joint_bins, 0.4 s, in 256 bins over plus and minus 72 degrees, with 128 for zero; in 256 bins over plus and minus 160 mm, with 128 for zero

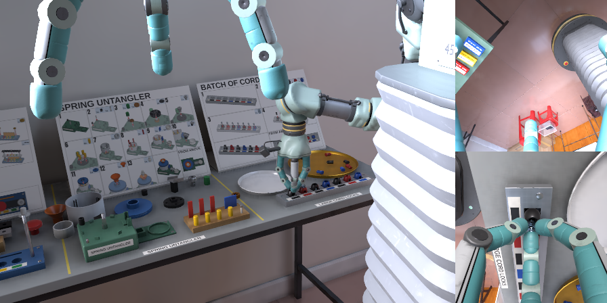R joints -22 30 29 114 84 -130 141, 222 -480 46, 0 0 -100, -24 -97 0, 6, tips 0 -12 148, 10 8 147, -7 4 146. L joints 122 37 -109 80 -105 118 -90, 538 261 496, 0 0 -100, 0 -100 0, 142, tips 0 82 147, 71 -41 147, -71 -41 147. Torso joints 471. Base. Camera 536 581 553, -12 -93 -34, -99 15 -5

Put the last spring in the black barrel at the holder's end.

128 128 128 128 128 128 128 30 128 126 128 131 129 127 124 130 128 128 128 128 128 128 128 128 255 128 128 128 128 128 128 128 128 128 128 128 128 128
